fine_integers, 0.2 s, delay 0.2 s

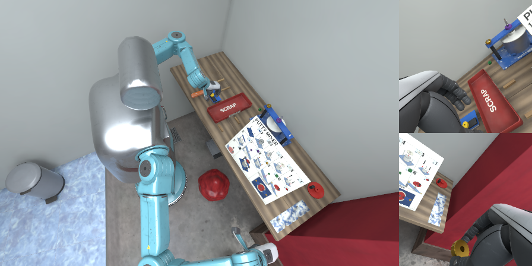R 304 -599 337, 0 0 -100, 97 -25 0, 13, tips 15 27 124, 15 65 125, 7 45 63. L 423 132 277, 3 0 -100, -96 -29 -3, 46, tips 16 -16 125, 22 -77 125, 4 -77 125. Base. Camera 71 -449 1107, 22 41 -88, 94 -34 8
30381,-59902,33710,-24784,-19216,0,1276,1538,2720,12384,1533,6495,12517,676,4497,6304,42350,13209,27722,-25006,18632,-361,4606,1565,-1623,12478,2156,-7718,12544,422,-7739,12508,0,0,0

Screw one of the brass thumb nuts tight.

30344,-59864,33787,-24801,-19229,-30,0,1695,4215,11987,1742,5052,12092,675,4453,6329,42363,13234,27711,-25005,18625,-343,4626,1549,-1635,12478,2152,-7712,12547,404,-7787,12489,-463,-1580,1795
